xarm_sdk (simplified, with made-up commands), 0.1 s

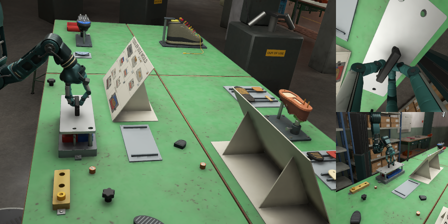R 302 -187 150, 1 -1 -100, -90 44 -1, 8, tips 0 -25 152, 5 3 152, -5 3 150. Base. Camera -257 -1307 746, 62 65 -44, 75 -65 11
arm.set_servo_cartesian([302.1, -187.0, 149.7, -179.2, -0.1, -116.1])
arm.set_gripper_position(46)
arm.move_thumb(0.0, -25.0, 151.9)
arm.move_index(5.1, 2.9, 151.6)
arm.move_middle(-5.2, 3.0, 150.5)
base.move(0.0, 0.0, 0.0)

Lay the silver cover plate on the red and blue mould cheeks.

arm.set_servo_cartesian([301.7, -186.2, 142.6, -179.0, -0.2, -116.0])
arm.set_gripper_position(174)
arm.move_thumb(0.0, 6.1, 134.5)
arm.move_index(-28.9, -17.0, 117.6)
arm.move_middle(26.6, -15.7, 119.0)
